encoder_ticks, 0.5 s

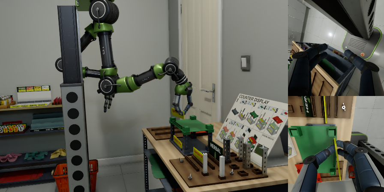R joints 32 -4 115 21 -82 145, 429 -399 217, -7 -1 -100, -99 -11 7, 0, tips 0 -9 145, 12 7 147, -12 8 147. L joints -2 -52 132 0 -99 -85, 76 130 165, -21 -64 -74, -24 77 -59, 40, tips 0 29 146, 12 -28 146, -12 -28 147. Torso joints 787. Base. Camera 16 -1549 474, 19 97 -14, 98 -19 -3
2411,2007,3362,2290,1110,3694,0,0,-9,145,12,7,147,-12,8,147,2022,1459,3550,2053,925,1082,40,0,29,146,12,-28,146,-12,-28,147,787,0,0,2048

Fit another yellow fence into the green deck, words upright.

2354,1960,3356,2236,1207,3790,0,0,0,141,12,-1,143,-12,1,143,2025,1459,3550,2053,925,1079,40,0,30,146,12,-28,146,-12,-28,147,787,0,0,2048
